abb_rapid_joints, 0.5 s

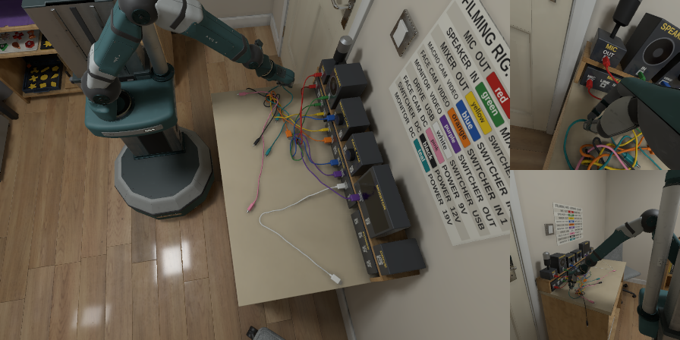R joints -90 31 103 6 26, 27 619 65, -26 10 -96, 34 94 0, 0, tips 15 40 124, 16 56 126, 6 44 73. Torso joints 506. Base. Camera 737 352 996, -37 10 -92, 17 98 4
MoveAbsJ [-90.5,31.1,103.2,5.6,25.6], vmax, fine, tool0;
g_MoveTo 0.0;
Set_thumb [15.0,39.5,124.4];
Set_index [16.0,55.9,125.9];
Set_middle [6.0,43.5,73.4];
Set_torso [506.2];
Set_base [0.0,0.0,0.0];

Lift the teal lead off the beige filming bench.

MoveAbsJ [-90.7,34.0,100.4,7.0,19.6], vmax, fine, tool0;
Set_thumb [15.4,41.1,123.7];
Set_index [16.3,53.8,124.7];
Set_middle [6.0,43.6,72.7];
